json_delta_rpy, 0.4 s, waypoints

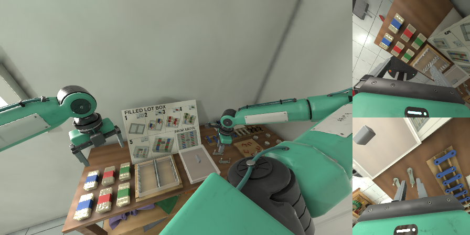R 271 -553 56, -1 0 -100, 64 -77 -1, 28. L 497 -64 235, 0 0 -100, 0 -100 0, 110. Base. Camera 117 -63 588, 59 -56 -58, -69 -73 0

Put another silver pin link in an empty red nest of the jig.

{"right": {"position": {"x": 0.2, "y": 0.5, "z": -42.5}, "rotation": {"roll": 0.3, "pitch": -0.1, "yaw": 1.3}}, "left": {"position": {"x": 0.2, "y": 0.2, "z": -0.1}, "rotation": {"roll": -0.1, "pitch": 0.0, "yaw": 0.0}}, "base": {"forward": 0.1, "left": 0.0, "turn_left": 0.0}}
